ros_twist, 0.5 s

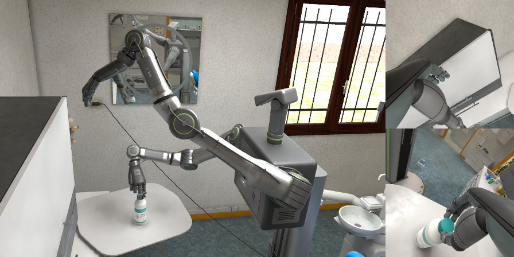R 568 -483 196, 1 0 -100, -17 98 0, 29, tips 18 31 148, 28 77 149, 7 78 148, -11 49 70, -25 48 63. L 703 -79 880, 0 0 -100, -100 0 0, 114, tips 18 13 147, 25 -124 148, 5 -124 149, -15 -125 145, -33 -123 122. Camera 635 1112 1257, -20 -91 -38, -98 19 5

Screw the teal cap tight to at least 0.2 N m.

right_twist: {linear: {x: 0.001, y: -0.001, z: -0.005}, angular: {x: 0.00, y: 0.00, z: -0.54}}
right_gripper: {position: 0.014}
right_thumb: {thumb_x: 0.000, thumb_y: 0.000, thumb_z: 0.000}
right_index: {index_x: 0.000, index_y: 0.000, index_z: 0.000}
right_middle: {middle_x: 0.000, middle_y: 0.000, middle_z: 0.000}
right_ring: {ring_x: -0.001, ring_y: 0.005, ring_z: -0.006}
right_little: {little_x: -0.001, little_y: 0.002, little_z: -0.003}
left_twist: {linear: {x: 0.000, y: 0.001, z: -0.001}, angular: {x: 0.00, y: 0.00, z: 0.00}}
left_gripper: {position: 0.114}
left_thumb: {thumb_x: 0.000, thumb_y: 0.000, thumb_z: 0.000}
left_index: {index_x: 0.000, index_y: 0.000, index_z: 0.000}
left_middle: {middle_x: 0.000, middle_y: 0.000, middle_z: 0.000}
left_ring: {ring_x: 0.000, ring_y: 0.000, ring_z: 0.000}
left_little: {little_x: 0.000, little_y: 0.000, little_z: 0.000}
